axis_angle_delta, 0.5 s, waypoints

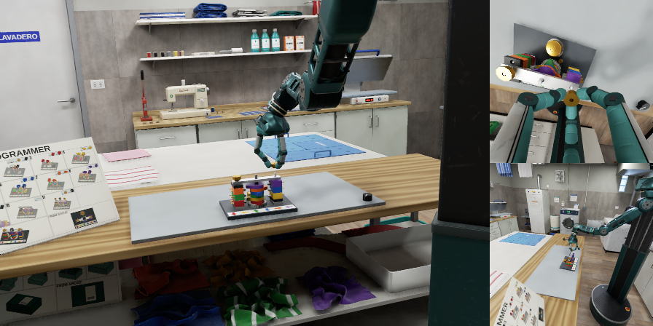R 446 -377 153, -1 -1 -100, -88 -48 1, 19, tips 0 -18 152, 16 9 151, -15 9 151. Base. Camera -143 789 473, 50 -83 -23, -86 -50 -5

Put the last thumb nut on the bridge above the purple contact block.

position: 0.0 0.0 -0.3; gripper: 0.5; thumb: 0.0 1.7 -0.8; index: -1.7 -1.2 -1.0; middle: 1.9 -1.4 -1.2
base: 0.0 0.0 0.0
